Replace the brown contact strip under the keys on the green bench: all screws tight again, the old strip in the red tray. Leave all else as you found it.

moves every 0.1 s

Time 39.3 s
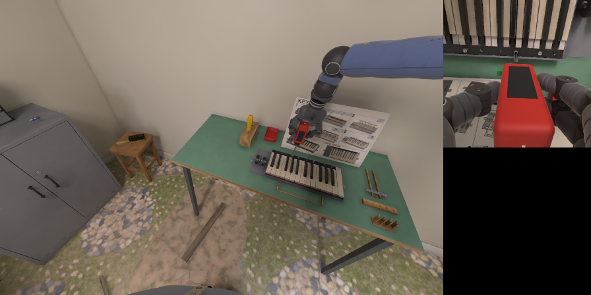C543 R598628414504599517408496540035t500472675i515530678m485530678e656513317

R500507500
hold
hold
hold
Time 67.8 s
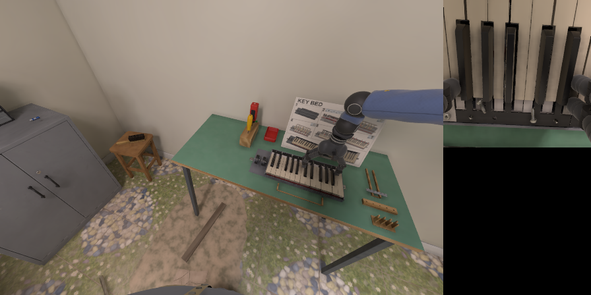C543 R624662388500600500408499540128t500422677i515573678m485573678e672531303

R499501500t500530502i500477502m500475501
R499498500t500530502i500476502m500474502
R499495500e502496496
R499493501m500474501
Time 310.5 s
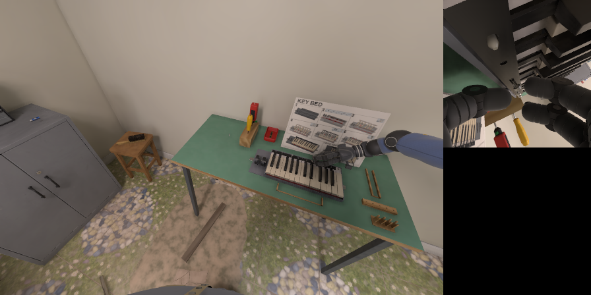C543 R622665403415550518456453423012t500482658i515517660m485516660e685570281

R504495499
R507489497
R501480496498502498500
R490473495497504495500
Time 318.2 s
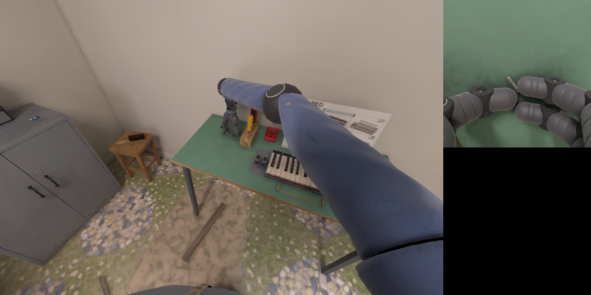C543 R513676470501600505423497564000t500488658i515510660m485509659e544562365

hold
R499497500
R499495500
R499494500
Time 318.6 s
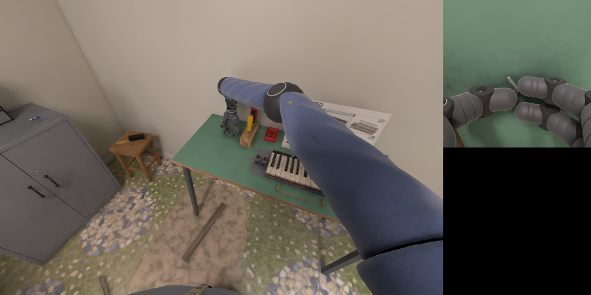C543 R513675470501600506423497564000t500488658i515510660m485509659e545561365

R499493500
R499493500
R499493500
R499494500
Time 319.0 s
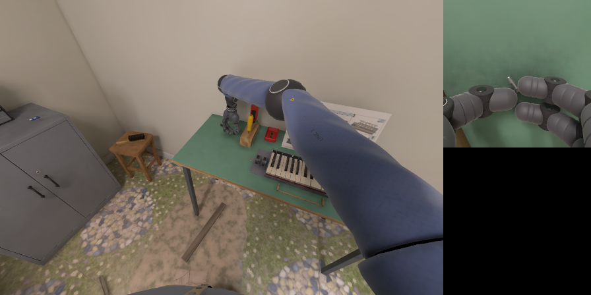C543 R513672470501600506423497564000t500488658i515510660m485509659e546559365

R499494501
hold
R499499500
hold
hold
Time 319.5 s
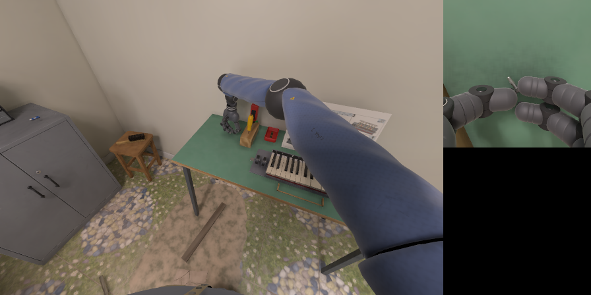C543 R513670470501600506423497564000t500488658i515510660m485509659e546558365

R495496492
R490493483
R488489476500499500500
R486488471499497500500
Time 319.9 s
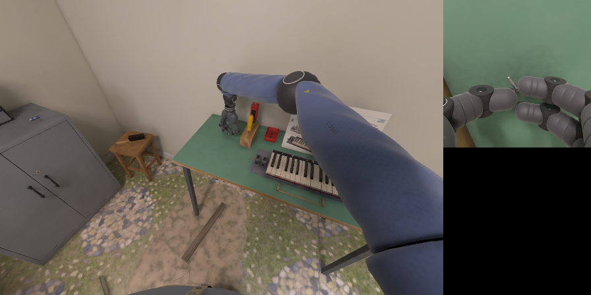C543 R510668464501600506423497564000t500488658i515510660m485509659e555553366

R485490468498492500500
R485492465498488500500
R488493463497485501500e530480497
R492494461496482501500
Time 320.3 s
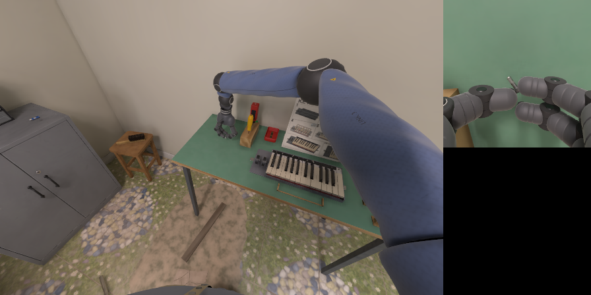C543 R504664449501600504413498550000t500488658i515510660m485509659e567544365

R500495461496479500500
R509495463497478500500
R519495468498478500500
R527496472498479500500
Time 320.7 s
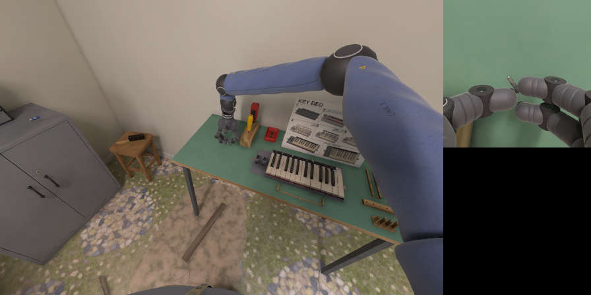C543 R508662433500600502402500520000t500488658i515510660m485509659e581537363

R532496476498480500500e540483489
R534497479498481500500e538483488
R535497481498482500500e539484486
R535497483499482500500e538484485
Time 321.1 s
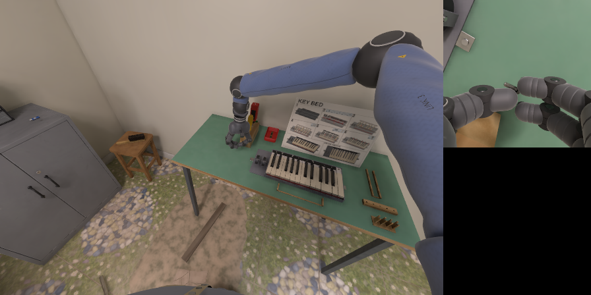C543 R523660424500600501400500490000t500489658i515510660m485509659e596529358

R537497488499483500500
R538497493499484500500
R538499500499486500500
R538499506499488500500
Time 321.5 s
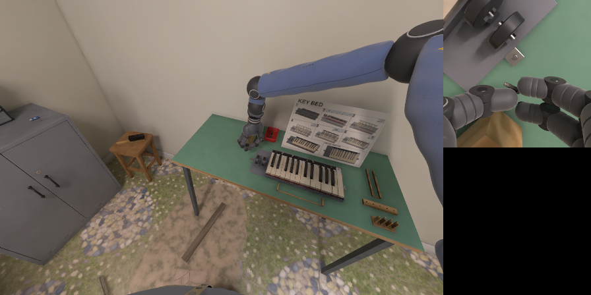C543 R540659421500600501406500466000t500489658i515510660m485509659e609525353

R538499510499489499500e520492489
R538500511500490499500e518493490
R537500510500491500500e522495488
R538499508501492501500e531506486
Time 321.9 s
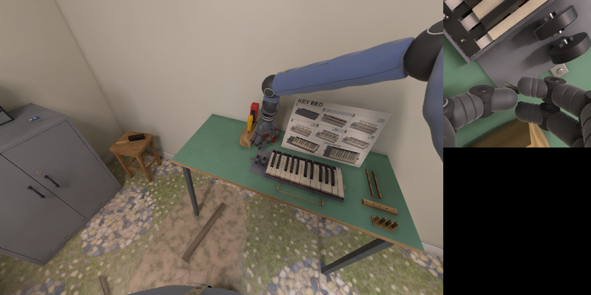C543 R557659425500600500413500451000t500489658i515510660m485509659e616522349

R539499505502494502500e541512481
R540501501502496504500
R538502497503498505500
R538502494503499506500
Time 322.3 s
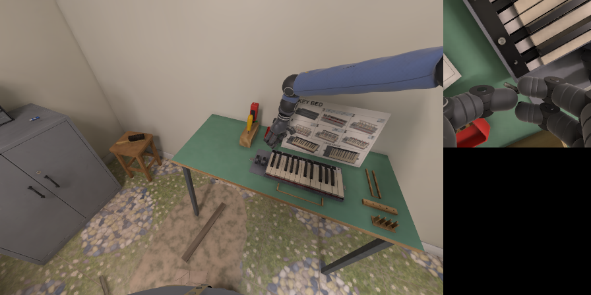C543 R575659427494600503416496445000t500489658i515510660m485509659e632526341

R536500492504500508500
R535500490505500510500
R533500488505499512500e551510457
R531499487505499513500e549514455
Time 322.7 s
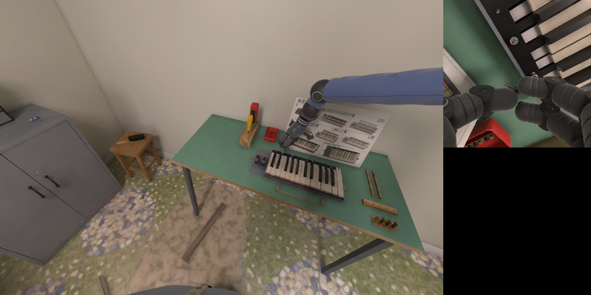C543 R590660423479597509418488444000t500489658i515510660m485509659e651530327

R529499486506499514500e548518452
R528500486506499514500
R528498487506499514500
R528499486506499515500
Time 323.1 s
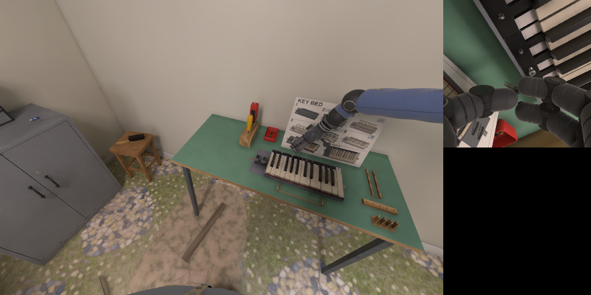C543 R603659418460590516423476441000t500489658i515510660m485509659e670537308

R529500486506499515500
R529500486506500515500
R528500486506500515500e525521458
R528501486506499515500
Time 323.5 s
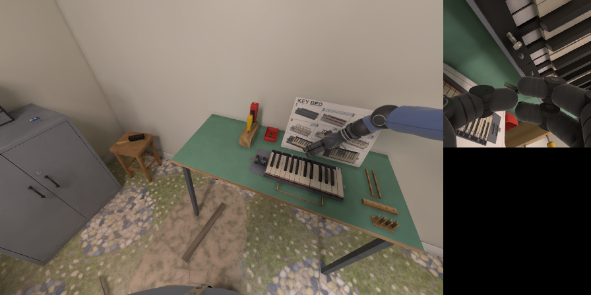C543 R616659412441577523430465438000t500489658i515510660m485509659e681546290

R528500487506499514500
R527501486506498514500
R523502486505495513500
R518504485504493511500
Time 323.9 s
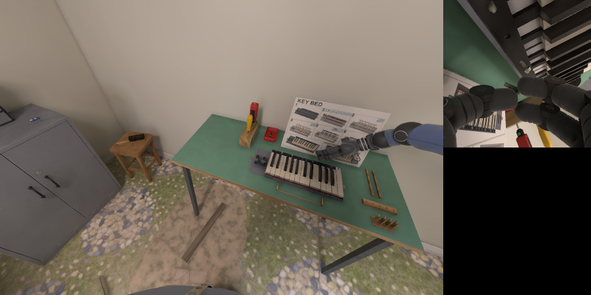C543 R628659406426562526441457432000t500489658i515510660m485509659e687554279

R512505485503491509500
R507506486502489507500
R504506487501488505500
R503505489500489504500
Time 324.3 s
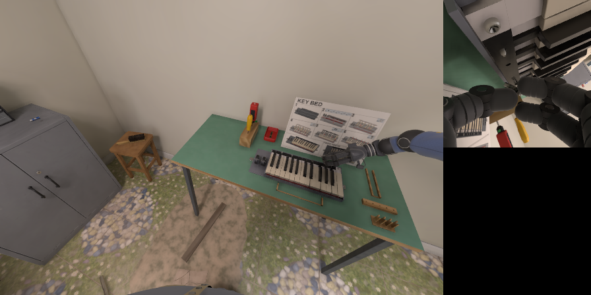C543 R632661399416552515457454422000t500489658i515510660m485509659e685556281

R501502494500493503500
R499500498
hold
hold
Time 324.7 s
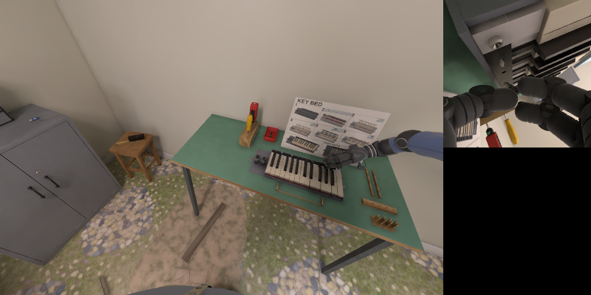C543 R633662397414550510463453420000t500489658i515510660m485509659e684556284

hold
hold
R504498502499502495500
R510496504498505491500
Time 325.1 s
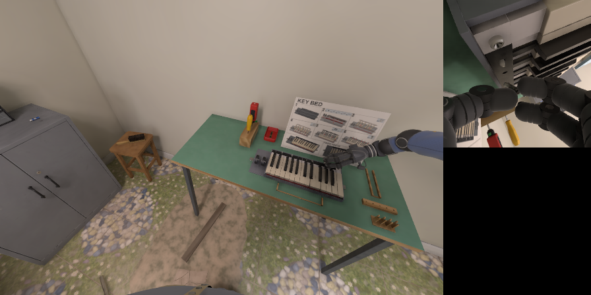C543 R633662397415552511461454421000t500489658i515510660m485509659e684555284

R513494505498507489500
R515495503497507487500
R516495501497506486500e502486493
R516496498496506486500e503488492
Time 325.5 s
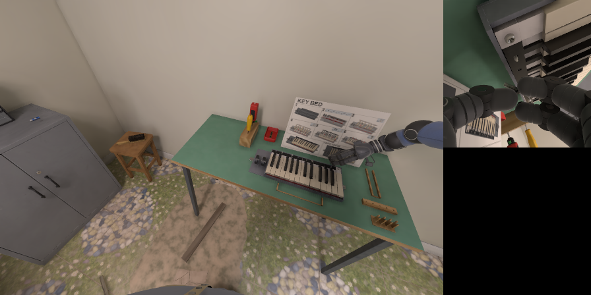C543 R641660399428567517445459427000t500489658i515510660m485509659e686548281

R516498494495505486500e501491494
R516499492494504486500e503494495
R516499492494504485500
R516500492494505485500e500494498
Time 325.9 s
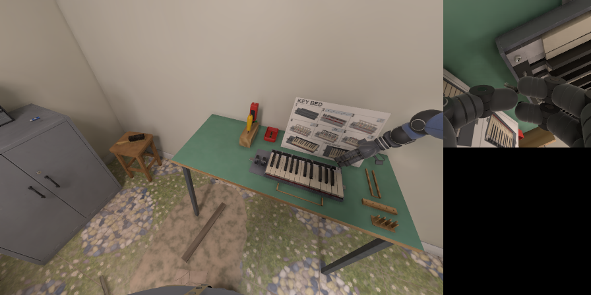C543 R649660396445582517432467435000t500489658i515510660m485509659e687544278

R515500492494504486500e500497500
R516500491494504486500e500495500
R515500492494504486500
R515500492494504485500
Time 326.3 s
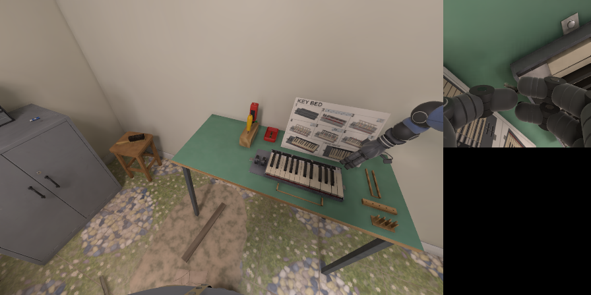C543 R657661392464592513422477442000t500489658i515510660m485509659e687541278

R515500492494505485500
R515501492494505486500e497498507
R516503491494504486500e498504506
R516507490494505486500
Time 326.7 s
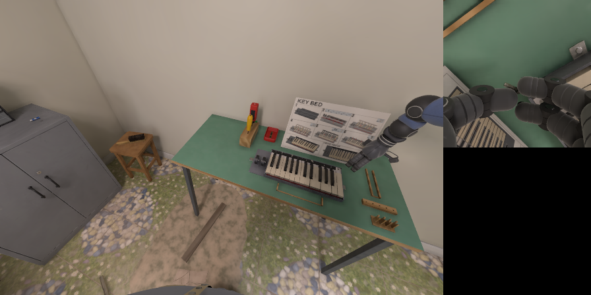C543 R666662388485599507414491449000t500489658i515510660m485509659e686539280

R512514490495504490500
R507518491497503494500
R504520492498503497500
R502518493
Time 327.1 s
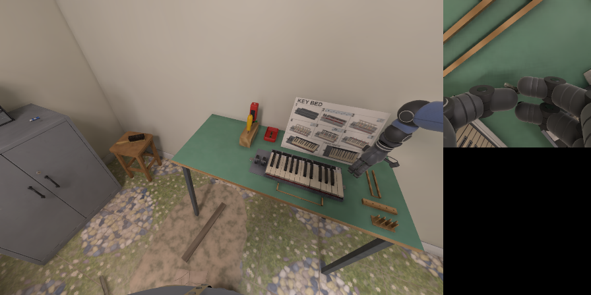C543 R670669384495600503411497455000t500489658i515510660m485509659e685541282

R501513496500501499500
R499509498
R498506499
R499505500
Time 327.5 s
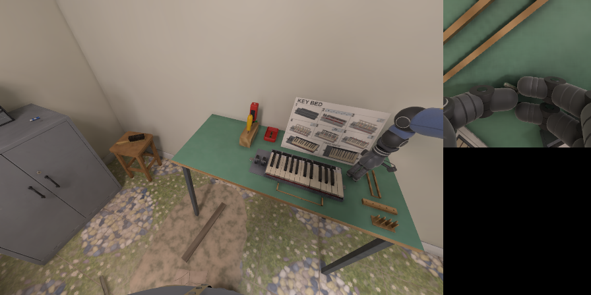C543 R671674382496600503410498455000t500489658i515510660m485509659e685543282

hold
hold
hold
R499500500
R499501500
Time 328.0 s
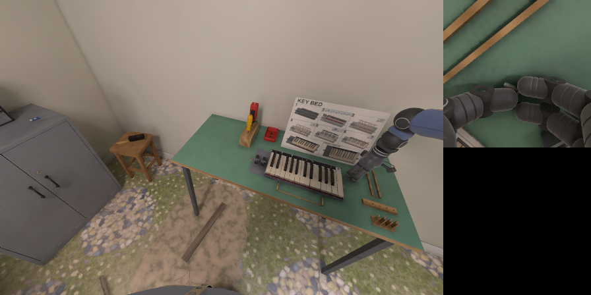C543 R671675382496600503410498455000t500489658i515510660m485509659e685543282

R499502500
hold
hold
R499500500
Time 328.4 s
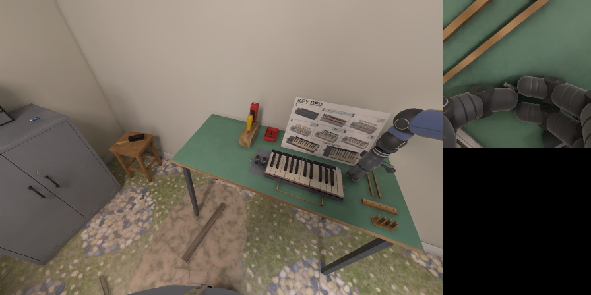C543 R671675382496600503410498455000t500489658i515510660m485509659e685544282

hold
hold
hold
Ri500499500
Rt500498500i500502500m500502500
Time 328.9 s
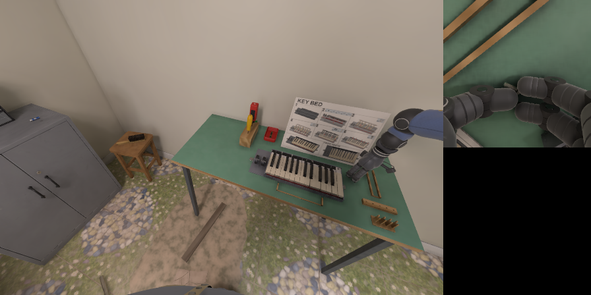C543 R671675382496600503410498455000t500489658i515510660m485509659e685544282

Rt500497500i500503500m500503500
Rt500495500i500505500m500505500
Rt500495500i500506500m500506500
hold
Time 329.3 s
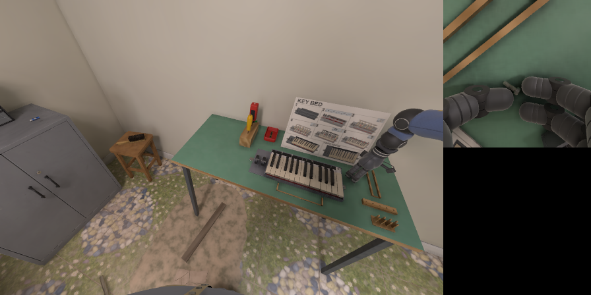C543 R671675382496600503410498455009t500484658i515515660m485514659e685544282

Rt500498501m500503501
hold
hold
Rt500499500
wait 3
R498499500500486500500t500502499m500499499
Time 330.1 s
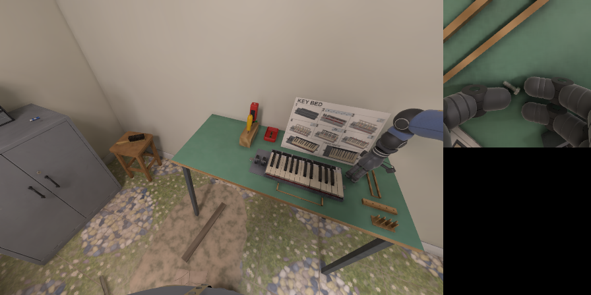C543 R671675382496600503412498453012t500482659i515517660m485516660e685544282

R497499500500471500500t500506497i500496498m500496498
R497499499500466500500t500502500i500499500m500499500e500505501
R497499499500468500500t500505498i500496499m500496499
R498501499500481500500t500500501i500499501m500500501
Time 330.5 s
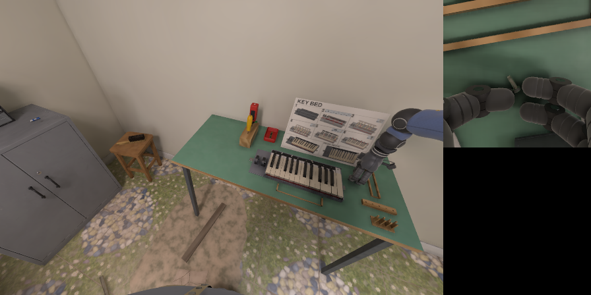C543 R670676382495600501443498418005t500486657i515514659m485513659e684544284

R498501500500494500500t500502499i500498499m500498499
Rt500498502i500501501m500501501
Ri500500501
hold
hold
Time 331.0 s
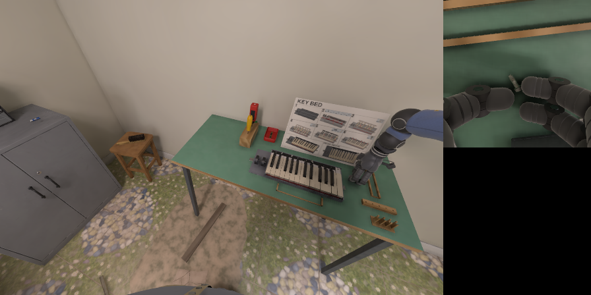C543 R670676382495600501445498417006t500485659i515514660m485514660e684544284

R499500500
R499501499
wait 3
R500500500
R500499499
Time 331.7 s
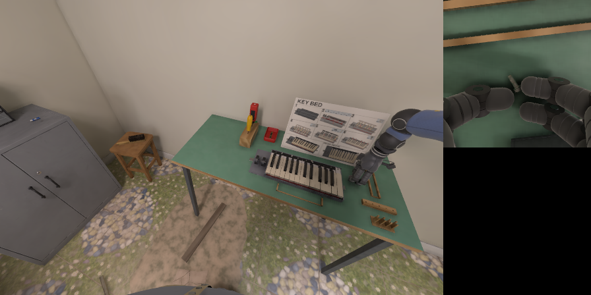C543 R670676382495600501445498417006t500485659i515513660m485514660e684544284

hold
hold
hold
R498500501
hold
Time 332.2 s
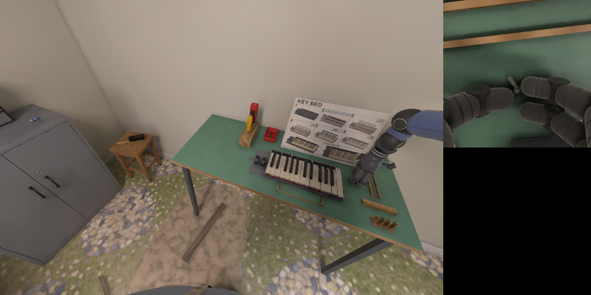C543 R670676382495600501445498417006t500485659i515513660m485514660e684544284

hold
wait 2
Rt500505500i500495500m500495500
hold
Rt500505500i500495500m500495500
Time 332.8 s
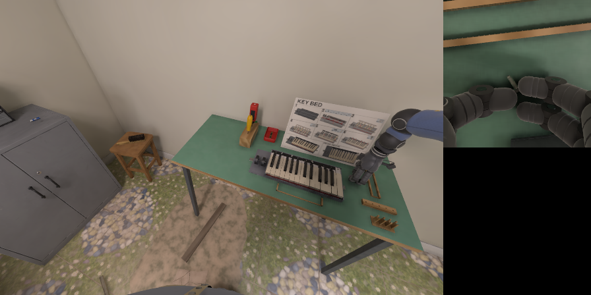C543 R670676382495600501445498417000t500489659i515510660m485510660e684544284

Rt500499500i500500499m500500499
Rt500500499i500499499m500501500
hold
Rt500502499i500498500m500499500
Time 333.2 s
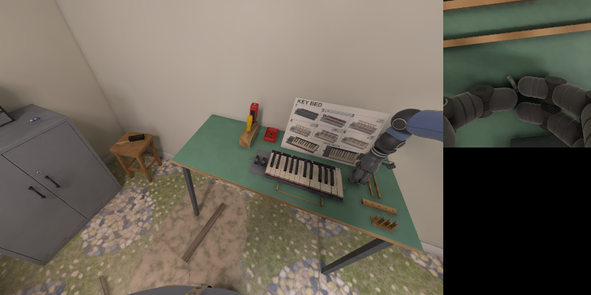C543 R670676382495600501445498417000t500488658i515510660m485510660e684544284

hold
hold
R499496500
R499492500
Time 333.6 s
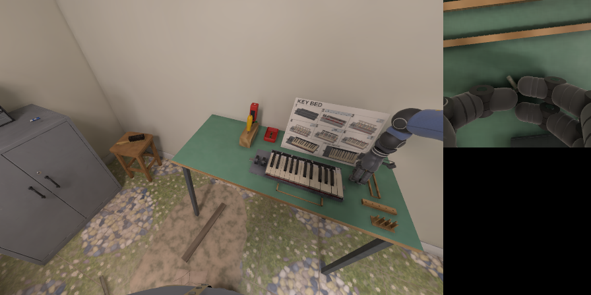C543 R670675382495600501445498417000t500489659i515510660m485509659e684544283

R499487502
R498484503
R497480506500500501500
R497477508500500503500
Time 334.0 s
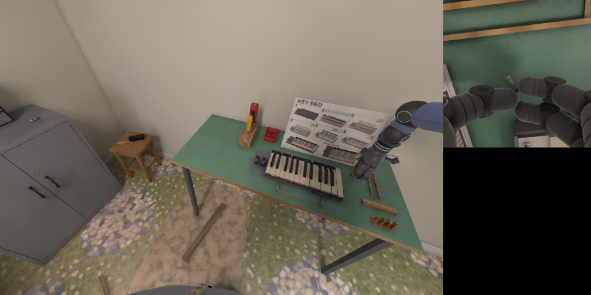C543 R669667384494600501445497417000t500489659i515510660m485509659e684542283

R493479510500502507500
R488485511501503511500
R487492510502503514500e503506494
R487496508502504515500
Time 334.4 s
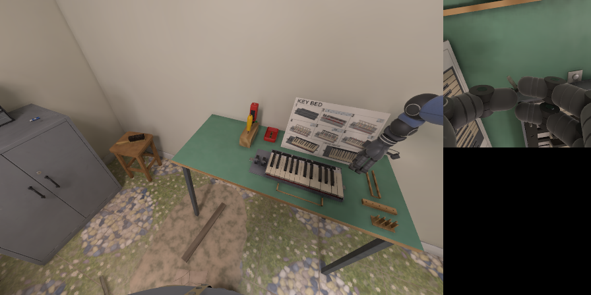C543 R664661388477597503442489419000t500489659i515510660m485509659e685541282

R486498507502504515500
R486499508502504515500
R486499508502504514500
R486499508502504515500
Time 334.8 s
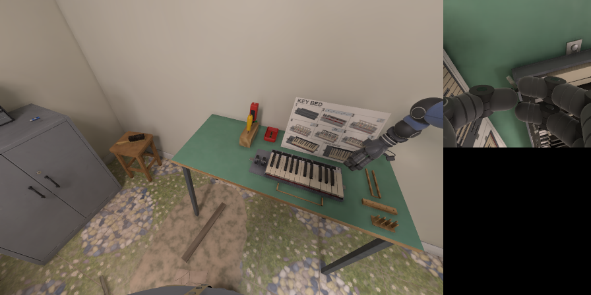C543 R658660392457590507441478422000t500489659i515510660m485509659e686545281

R486500507502504515500
R486499507503504515500
R486499507503504515500
R486500507502504515500
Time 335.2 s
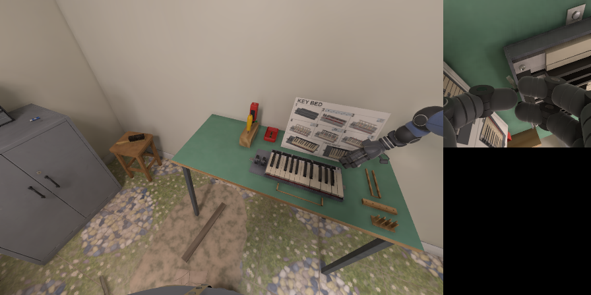C543 R651660395438578513443467425000t500489659i515510660m485509659e687552279

R484500507502503515500
R483500507503502514500
R483501505503501513500
R482502504502499511500
